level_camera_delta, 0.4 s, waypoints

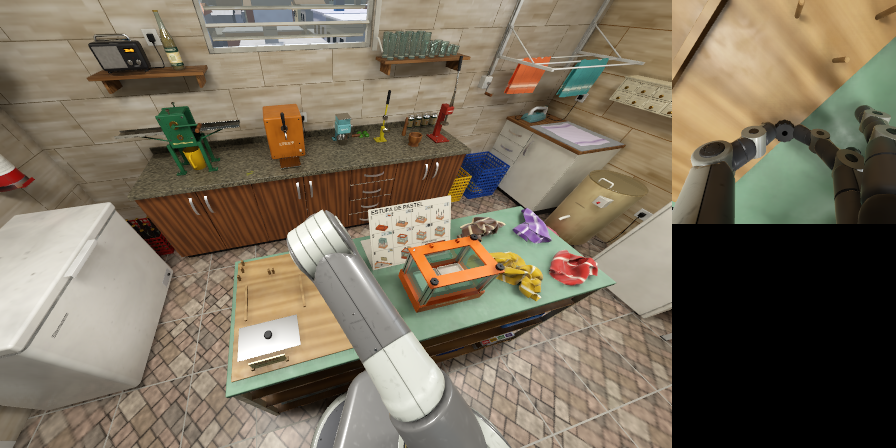R -9 879 536, 1 100 2, 58 -2 82, 19, tips 0 -21 175, 30 95 177, 0 21 178, -30 95 176. Base. Camera 936, 0 72 70, 100 0 0

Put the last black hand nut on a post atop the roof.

R572447504500427500485t500510496i500500500m500483494r500500500 B500500500
